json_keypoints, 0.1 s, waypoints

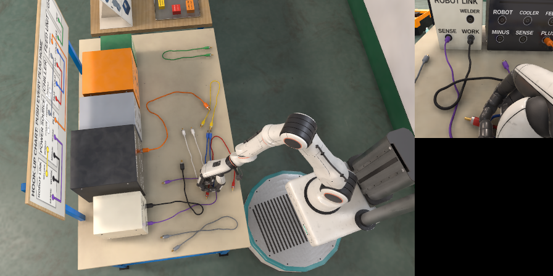R 511 -213 14, 26 46 -85, 87 -49 0, 0, tips 22 59 152, 27 72 155, 9 64 89, -15 61 79, -31 59 72. Base. Camera 693 146 1683, -15 -35 -93, -94 33 3
{"arm": {"points": [480.2, -268.5, 115.7, 502.6, -207.9, 14.0, 519.9, -217.8, 13.9], "thumb": [21.6, 58.5, 152.4], "index": [27.0, 72.1, 155.1], "middle": [9.3, 63.9, 88.6], "ring": [-14.7, 60.9, 79.5], "little": [-31.3, 59.4, 72.3]}, "base": [0.0, 0.0, 0.000]}

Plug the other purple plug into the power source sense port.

{"arm": {"points": [480.3, -267.7, 99.9, 502.7, -208.2, -2.3, 520.0, -218.3, -2.4], "thumb": [26.6, 71.6, 146.2], "index": [30.0, 59.7, 147.9], "middle": [9.3, 64.0, 88.6], "ring": [-15.0, 61.4, 79.1], "little": [-30.2, 58.4, 73.1]}, "base": [-0.1, 0.5, 0.000]}
